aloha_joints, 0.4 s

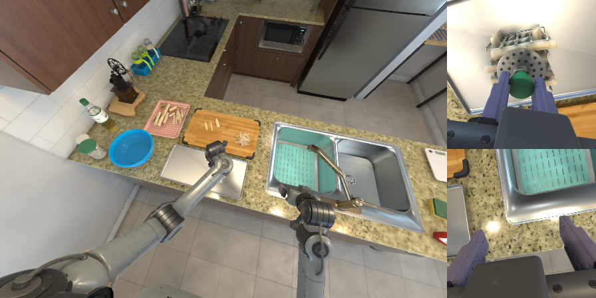R joints -14 5 -5 131 1 -87 5, 429 -231 1161, 50 0 -87, 0 -100 0, 94. L joints 21 -4 -29 72 70 -97 115, 496 124 1021, 0 0 -100, 41 91 0, 31. Torso joints 781. Base. Head 15 63. Camera 221 16 1814, 44 12 -89, 26 -97 0
[0.367, -0.073, -0.501, 1.258, 1.218, -1.694, 2.002, 0.33, -0.240, 0.079, -0.083, 2.282, 0.023, -1.516, 0.090, 1.00, 0.781, 0.000, 0.000, 0.000, 0.261, 1.099]

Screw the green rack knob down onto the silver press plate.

[0.348, -0.065, -0.491, 1.287, 1.123, -1.693, 1.878, 0.21, -0.240, 0.078, -0.083, 2.282, 0.023, -1.516, 0.089, 1.00, 0.781, 0.000, 0.000, 0.000, 0.260, 1.099]
